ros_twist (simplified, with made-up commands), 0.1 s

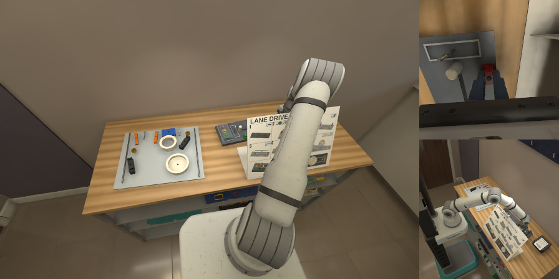R 588 -358 47, 0 0 -100, -99 -11 0, 13. Base. Head -9 52. Camera -2 139 763, 61 -9 -78, -15 -99 0

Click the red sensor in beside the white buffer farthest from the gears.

twist: {linear: {x: 0.000, y: 0.000, z: 0.000}, angular: {x: 0.00, y: 0.00, z: 0.00}}
gripper: {position: 0.028}
cmd_vel: {linear: {x: 0.000, y: 0.000}, angular: {z: 0.00}}
head: {pan: 0.00, tilt: 0.00}
